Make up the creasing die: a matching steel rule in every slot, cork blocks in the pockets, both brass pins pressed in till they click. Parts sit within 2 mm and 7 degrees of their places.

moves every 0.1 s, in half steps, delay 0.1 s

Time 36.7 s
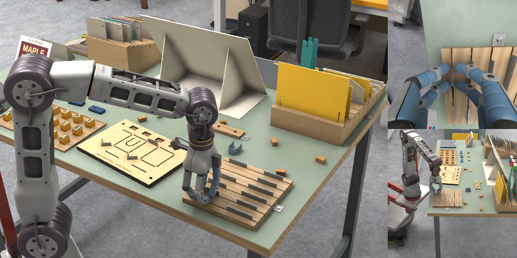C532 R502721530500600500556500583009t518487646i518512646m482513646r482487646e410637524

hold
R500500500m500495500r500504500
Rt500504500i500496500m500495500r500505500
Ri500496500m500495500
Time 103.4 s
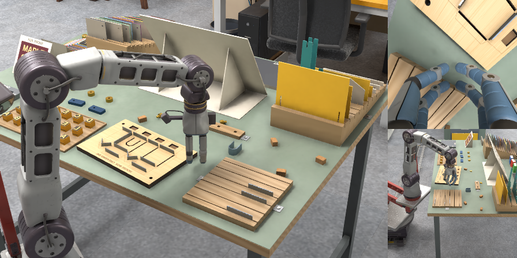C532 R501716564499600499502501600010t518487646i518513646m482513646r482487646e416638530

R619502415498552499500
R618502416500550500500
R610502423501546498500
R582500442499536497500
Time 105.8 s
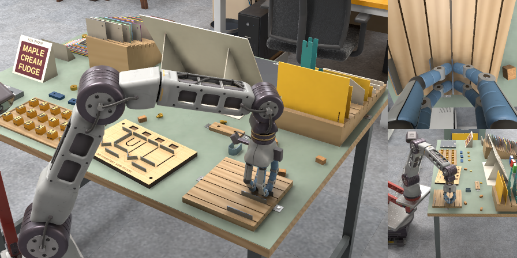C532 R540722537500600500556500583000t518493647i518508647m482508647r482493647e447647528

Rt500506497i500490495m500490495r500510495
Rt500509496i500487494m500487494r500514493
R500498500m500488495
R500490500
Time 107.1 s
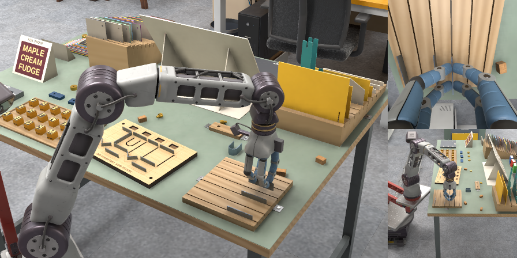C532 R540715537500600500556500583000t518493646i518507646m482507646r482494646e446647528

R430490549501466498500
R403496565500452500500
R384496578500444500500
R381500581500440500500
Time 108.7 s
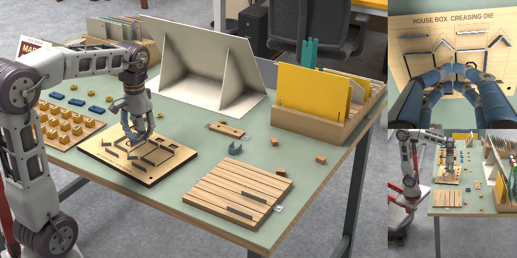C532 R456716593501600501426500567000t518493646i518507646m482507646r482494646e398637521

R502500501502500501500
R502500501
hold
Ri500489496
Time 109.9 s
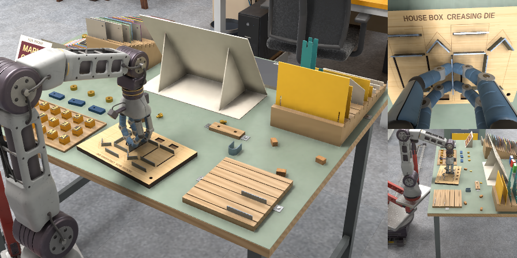C532 R455720594500600501425499566000t518493646i518507646m482507646r482494646e398637521

R500510500
R500510500
hold
hold
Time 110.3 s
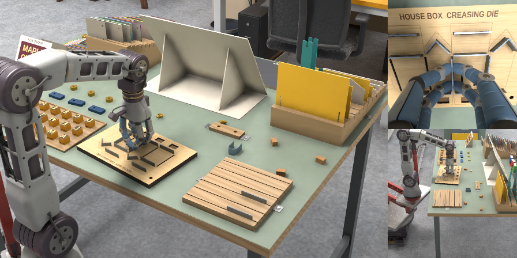C532 R455722594500600501425499566000t518493646i518507646m482507646r482494646e399637522

hold
R500502500t500505498i500493497m500492496r500508496
Rt500501499i500498499m500498499r500502499
Rt500499500i500501500m500501500r500499500
hold
R500496500t500499500i500501500m500501500r500499500
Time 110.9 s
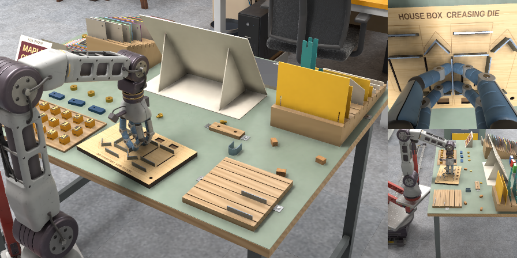C532 R455723594500600501425499566000t518492646i518508647m482508646r482493647e399637522

R500490500i500501500m500501500
R500480500t500496500i500504500m500504500r500497500
R503474499500502500500t500497500i500503500m500503500
R516474488500508500500i500503500r500496500
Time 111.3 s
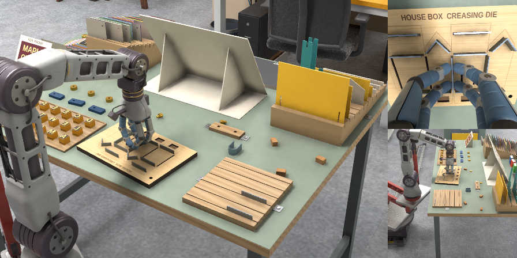C532 R455720594500600501425499566003t518491646i518509647m482510646r482491647e398637521

R533482473500518500500t500499500i500502500
R563490448500534500500t500499500m500501500
R591496424497548501500
R608500411497556501500
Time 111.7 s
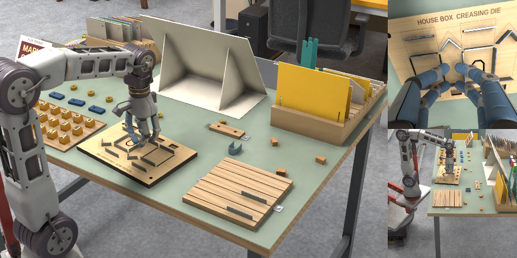C532 R463716588500600502435499576009t518488646i518512647m482512646r482488647e398637521

R612502408498558499500
R612502406498560499500
R615502406498560499500
R615502406498560499500
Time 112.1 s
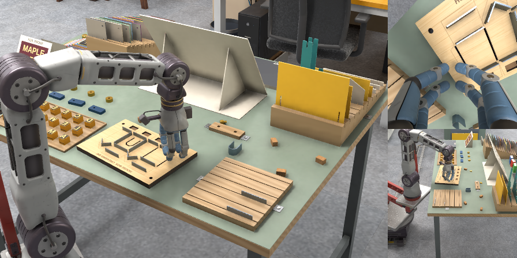C532 R486716569499600501472499596010t518487646i518513647m482513646r482487647e404637525

R614500407498560499500
R614500407496560498500
R615502406496560498500
R612502408498560499500
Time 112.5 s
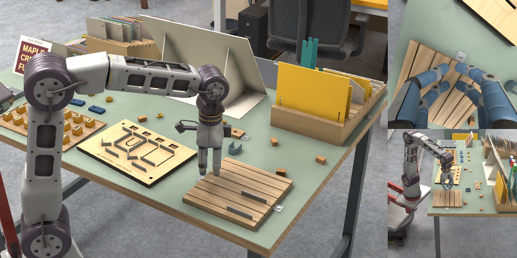C532 R511716549499600501516499599010t518487646i518513647m482513646r482487647e420639528

R603502415498556499500
R577502437498540499500
R549502461498524499500
R523500483498512499500
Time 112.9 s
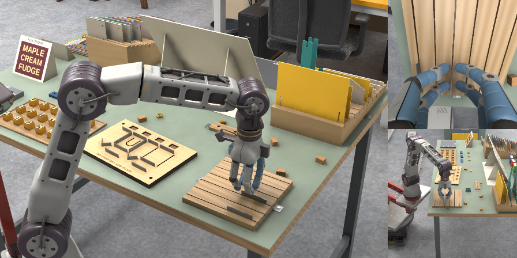C532 R532716532499600501552500586010t518487646i518513647m482513646r482487647e439644525

hold
hold
hold
R499508502
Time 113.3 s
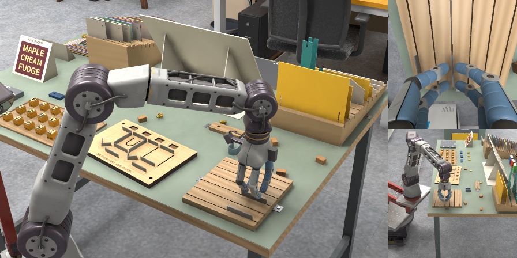C532 R535716530499600500556500583010t518487646i518513647m482513646r482487647e441645525

R499516502501500498500
R499520502
R500520500
R500516500
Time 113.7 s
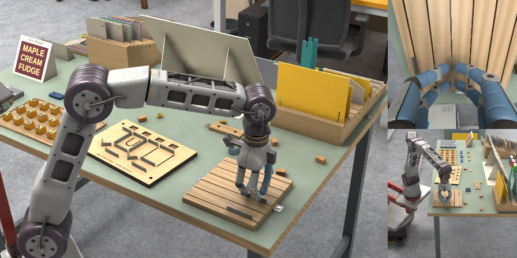C532 R534719530500600500556500583010t518487646i518513647m482513646r482487647e441645525

R500512500t500501500i500498500m500499500r500502500
Rt500504500i500495500m500495500r500505500
hold
Rt500504500i500495500m500495500r500505500
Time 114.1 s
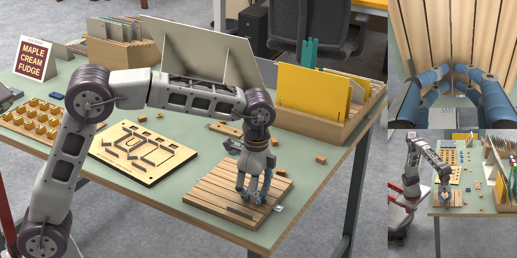C532 R535722530500600501556500583007t518488646i518511647m482512646r482489647e441645525

Rt500504500i500495500m500495500r500505500
Rt500504500m500495500
Rt500501499i500496498m500497498r500504498
Rt500504497i500491495m500492495r500509495
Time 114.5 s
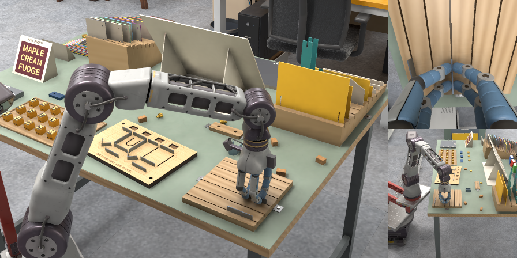C532 R535721530500600501556499583000t518492647i518508648m482508648r482492648e441645525

Rt500508496i500487493m500487493r500513493
Rr500514493
R500498500
R500490500
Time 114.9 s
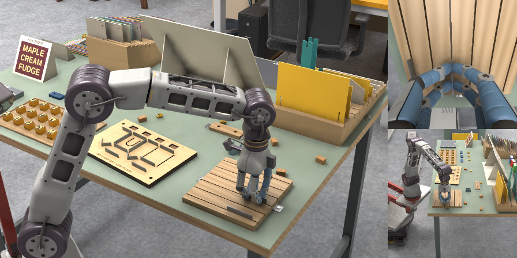C532 R534722530500600500556500583000t518493646i518506646m482507646r482493646e441645525

R500480500
R500470500
R500468500
R500478500
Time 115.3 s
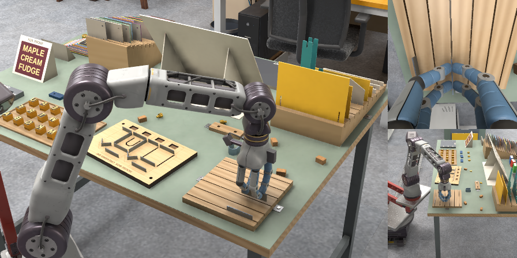C532 R534717530500600501556499583000t518493646i518506646m482507646r482493646e441645525

hold
hold
hold
R487494511500492500500
R470490525500482500500
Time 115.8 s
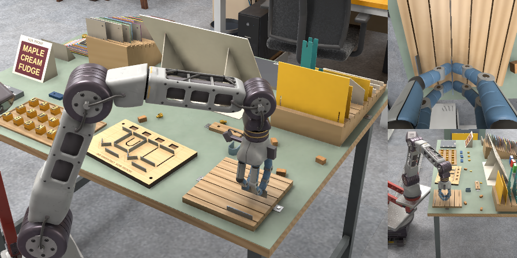C532 R534715530500600501556499583000t518493646i518506646m482507646r482493646e441645525

R443490546500466500500
R419496565500452500500
R405498578500442500500
R400500582500440500500
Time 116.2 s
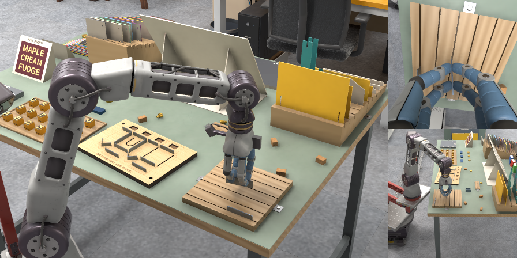C532 R523714539500600500536500593000t518493646i518506646m482507646r482493646e430641527

R399500581502440501500
R400498580502440501500
R401498581501442503500
R400500582501442503500
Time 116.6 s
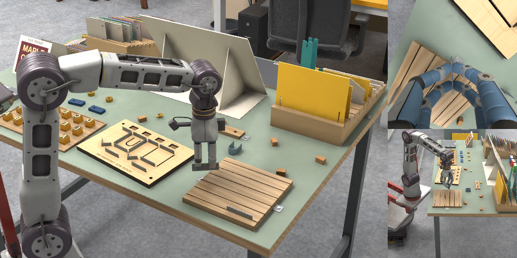C532 R501714556501600500491500600000t518493646i518506646m482507646r482493646e412637527

R400500582501440503500
R400498582502440501500
R404500580502442501500
R410502574501446503500
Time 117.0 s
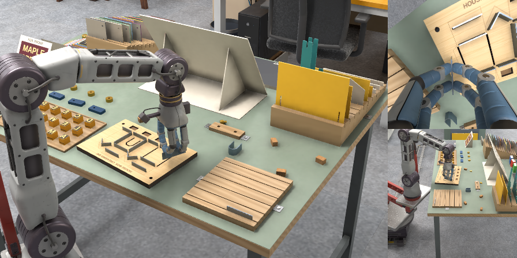C532 R480714574500600500449500586000t518493646i518506646m482507646r482493646e401636524

R433512557501460503500
R458522536501476503500
R481518517502488501500
R495506504502496501500
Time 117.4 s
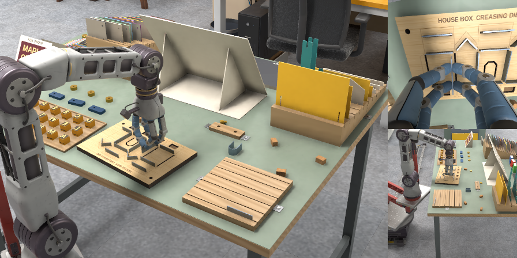C532 R465716586500600500426500567000t518493646i518506646m482507646r482493646e398637521

Rt500508496m500489495r500513494
hold
hold
R500502500
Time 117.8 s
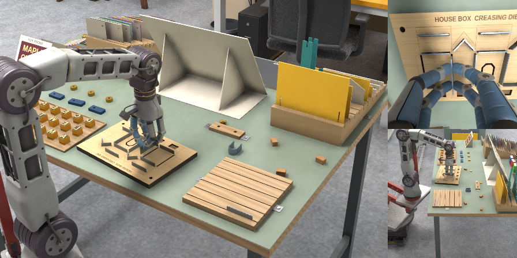C532 R464717586499600500425499566000t518493646i518506646m482507646r482493646e398637521

R500506500
R501510503499502502500
R501512503
R500512500
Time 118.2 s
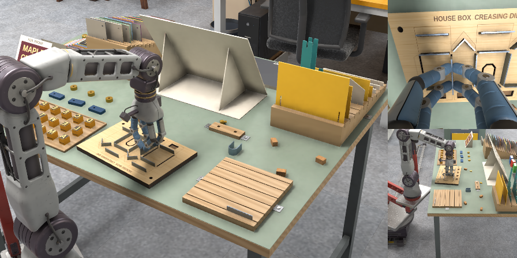C532 R464718587498600500425499566000t518493646i518506646m482507646r482493646e399636522

R500512500
R500512500
R500512500
R500500500
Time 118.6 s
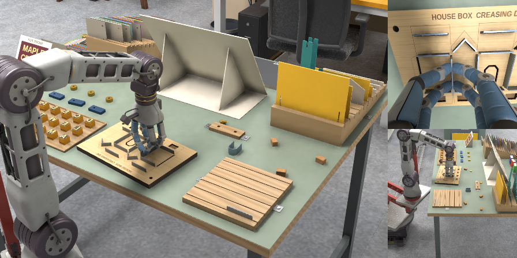C532 R464721586499600500425499566000t518493646i518506646m482507646r482494646e399636523

hold
hold
hold
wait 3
R500504500
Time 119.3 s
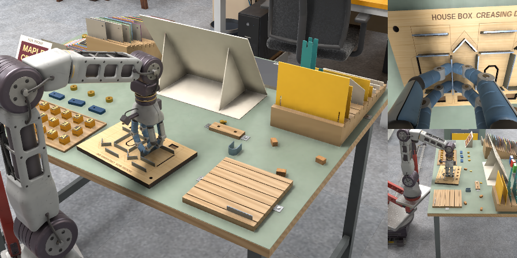C532 R464721586498600500425499566000t518493646i518506646m482507646r482494646e399636523

R500508500
R500508500
hold
hold
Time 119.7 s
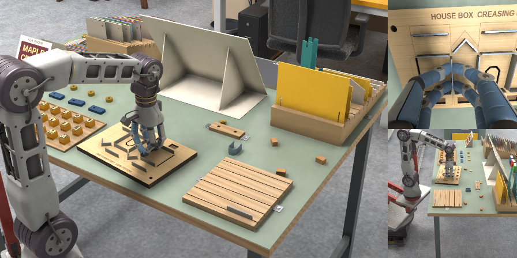C532 R464722586498600500425499566000t518493646i518506646m482507646r482494646e400636523

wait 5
R500502500t500504498i500494497m500494498r500506497
Rt500499500i500499500m500499500r500501500
Ri500501500m500501500r500499500
hold
R500496500t500499500i500501500m500501500r500499500
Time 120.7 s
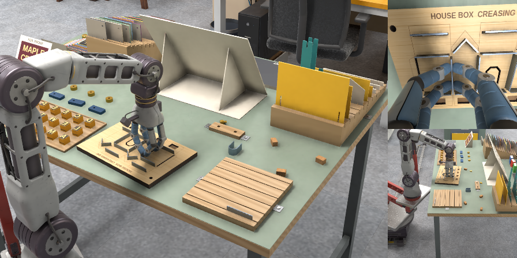C532 R464722586498600500425499566000t518491646i518507647m482508647r482492647e400636523

R500490500i500501500m500501500
R500480500t500496500i500503500m500504500r500497500
R504474497500502500500t500497500m500503500
R512476486500508500500t500498500i500504500r500496500
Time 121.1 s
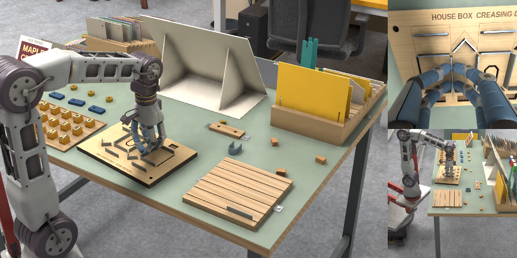C532 R464720586499600500425499566003t518490646i518509647m482509646r482491647e399636522

R525482470500516500500m500502500
R548490442500532500500
R568496416498548499500t500499500
R581500401498558499500
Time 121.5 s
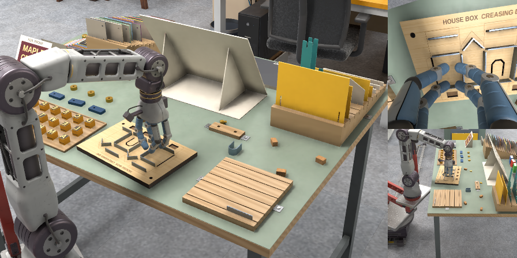C532 R470716580498600501435499576009t518488646i518512647m482512646r482487647e398637522

R585502398498560499500
R588502397498560499500
R586500397498560499500
R587500395498560499500
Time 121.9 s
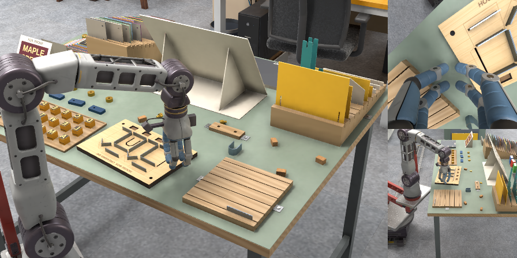C532 R488716559498600501472499596010t518487646i518513647m482513646r482487647e402637524

R587500395496558498500
R588502397496558498500
R586502397496560498500
R585502398498560499500
